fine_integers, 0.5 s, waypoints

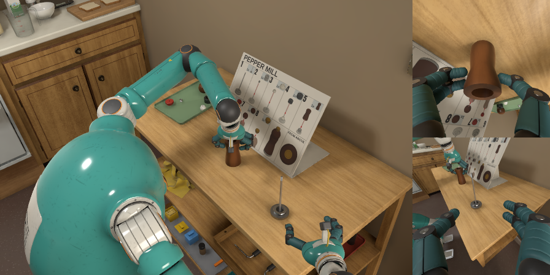R 470 -319 158, 25 89 -37, 96 -27 0, 80, tips 0 -49 146, 12 48 147, -12 48 147. L 450 136 70, 16 34 -93, -90 44 0, 48, tips 0 36 136, 12 -29 130, -12 -30 130. Base. Camera 92 -820 960, 21 74 -64, 94 -33 -8
46972,-31922,15822,-17204,-12970,-11633,7954,0,-4902,14553,1152,4761,14663,-1152,4761,14663,44966,13645,7005,-14790,23800,2899,4845,0,3578,13595,1151,-2934,12956,-1152,-3019,13002,0,0,0

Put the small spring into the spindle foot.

46969,-31922,15825,-17204,-12970,-11633,7990,0,-4918,14548,1151,4799,14662,-1152,4799,14662,44962,13646,7003,-14789,23797,2901,5961,0,3942,13862,1152,-3742,13820,-1152,-3690,13782,0,-1,0
